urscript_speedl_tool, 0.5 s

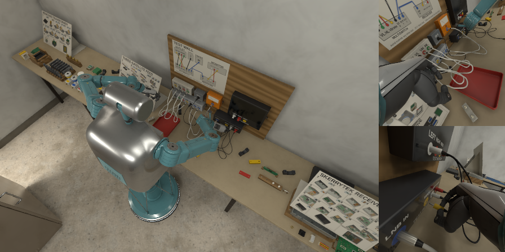R 267 1375 841, 42 87 27, 80 -21 -57, 0, tips 18 35 106, 19 56 108, 7 45 62. L -253 1235 991, 10 96 -24, -91 -1 -41, 10, tips 17 -29 107, 18 -65 108, 6 -43 74. Base. Camera 1418, 0 84 54, 100 -1 0

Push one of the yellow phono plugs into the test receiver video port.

speedl(in_tool([0.014, 0.001, 0.008, 0.00, 0.00, 0.00]), a=5) # right
rq_move(255) # right
set_thumb([0.000, 0.000, 0.000]) # right
set_index([0.000, 0.000, 0.000]) # right
set_middle([0.000, 0.000, 0.000]) # right
speedl(in_tool([0.000, 0.000, 0.000, 0.00, 0.00, 0.00]), a=5) # left
rq_move(228) # left
set_thumb([0.000, 0.000, 0.000]) # left
set_index([0.000, 0.000, 0.000]) # left
set_middle([0.000, 0.000, 0.000]) # left
set_base([0.000, 0.000, 0.000])
